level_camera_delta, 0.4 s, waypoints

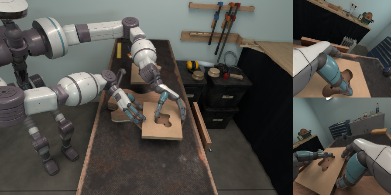R 12 668 691, 78 63 -2, 6 -10 -99, 79, tips 15 7 152, 30 107 155, 3 105 152. L 156 657 663, -4 59 -81, -98 -18 -8, 118, tips 22 11 153, 30 -126 154, 7 -129 154. Camera 750, 4 63 77, 100 -6 0

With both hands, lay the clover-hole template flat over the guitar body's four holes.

R498492501500498498521t506490501i500510500m502513502 L530493495500500504487t500504499i500497499m498535500
